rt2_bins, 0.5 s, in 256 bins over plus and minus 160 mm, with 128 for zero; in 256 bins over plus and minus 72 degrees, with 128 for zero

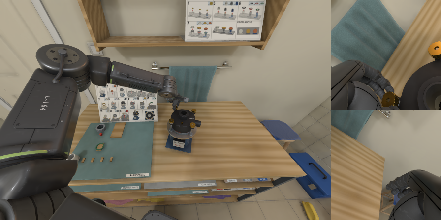R 418 -385 383, 0 0 -100, 100 0 0, 81, tips 13 -10 103, 18 89 104, 3 90 105, -11 90 102, -24 88 86. L 584 115 225, 0 1 -100, -100 7 0, 16, tips 13 -26 104, 20 -54 105, 5 -54 105, -8 -34 53, -18 -33 48. Base. Head 18 42. Camera 132 24 617, 71 23 -67, 31 -95 0

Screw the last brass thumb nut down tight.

0 128 128 128 128 128 128 0 128 128 128 128 128 128 128 128 128 128 128 128 128 128 128 128 128 128 128 129 42 252 127 135 133 129 125 130 128 124 131 128 128 126 128 128 126 128 128 128 128 128
